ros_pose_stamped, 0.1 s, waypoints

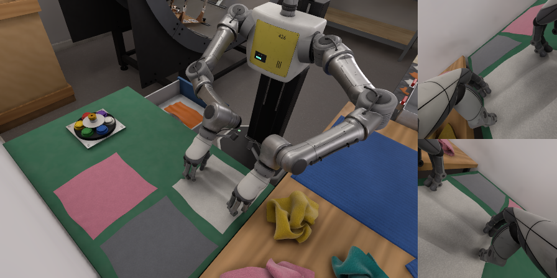R 761 125 835, 1 0 -100, 100 2 1, 38, tips 15 26 133, 26 81 135, 6 81 135, -11 43 71. L 764 322 843, 2 0 -100, -100 5 -2, 47, tips 13 -19 134, 25 -82 135, 7 -82 136, -11 -43 71. Base. Camera 1186 495 1593, -55 -43 -71, -66 75 6
right_pose: {position: {x: 0.7611, y: 0.1245, z: 0.8354}, orientation: {x: 0.699, y: 0.715, z: 0.005, w: 0.005}}
right_gripper: {position: 0.0384}
right_thumb: {thumb_x: 0.0146, thumb_y: 0.0259, thumb_z: 0.1330}
right_index: {index_x: 0.0257, index_y: 0.0805, index_z: 0.1351}
right_middle: {middle_x: 0.0064, middle_y: 0.0805, middle_z: 0.1347}
right_ring: {ring_x: -0.0107, ring_y: 0.0430, ring_z: 0.0708}
left_pose: {position: {x: 0.7643, y: 0.3220, z: 0.8434}, orientation: {x: -0.690, y: 0.723, z: -0.006, w: 0.006}}
left_gripper: {position: 0.0474}
left_thumb: {thumb_x: 0.0133, thumb_y: -0.0187, thumb_z: 0.1343}
left_index: {index_x: 0.0254, index_y: -0.0824, index_z: 0.1353}
left_middle: {middle_x: 0.0068, middle_y: -0.0823, middle_z: 0.1356}
left_ring: {ring_x: -0.0106, ring_y: -0.0430, ring_z: 0.0712}
base: {forward: 0.0000, left: 0.0000, turn_left: 0.000}

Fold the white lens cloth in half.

right_pose: {position: {x: 0.7609, y: 0.1240, z: 0.8326}, orientation: {x: 0.699, y: 0.715, z: 0.005, w: 0.006}}
right_gripper: {position: 0.0515}
right_thumb: {thumb_x: 0.0126, thumb_y: 0.0154, thumb_z: 0.1345}
right_index: {index_x: 0.0260, index_y: 0.0827, index_z: 0.1352}
right_middle: {middle_x: 0.0064, middle_y: 0.0833, middle_z: 0.1354}
right_ring: {ring_x: -0.0107, ring_y: 0.0431, ring_z: 0.0710}
left_pose: {position: {x: 0.7643, y: 0.3220, z: 0.8435}, orientation: {x: -0.690, y: 0.723, z: -0.006, w: 0.006}}
left_gripper: {position: 0.0473}
left_thumb: {thumb_x: 0.0133, thumb_y: -0.0184, thumb_z: 0.1341}
left_index: {index_x: 0.0253, index_y: -0.0824, index_z: 0.1353}
left_middle: {middle_x: 0.0068, middle_y: -0.0824, middle_z: 0.1356}
left_ring: {ring_x: -0.0106, ring_y: -0.0430, ring_z: 0.0713}
base: {forward: 0.0005, left: 0.0002, turn_left: 0.000}
